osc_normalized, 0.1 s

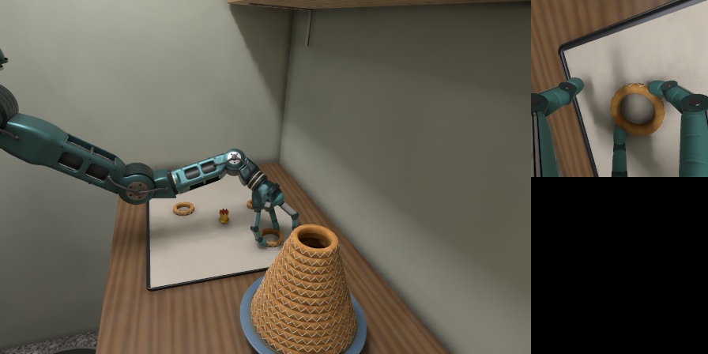R 610 -382 35, 11 -36 -93, -28 88 -38, 91, tips 0 -60 152, 44 25 154, -44 25 154. Base. Camera -3 -859 583, 68 60 -43, 68 -73 7

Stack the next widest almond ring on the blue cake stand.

[0.000, 0.001, 0.031, 0.000, 0.000, 0.000, -0.03, 0.000, 0.000, 0.000, 0.000, 0.000, 0.000, 0.000, 0.000, 0.000, 0.000, 0.000, 0.000]
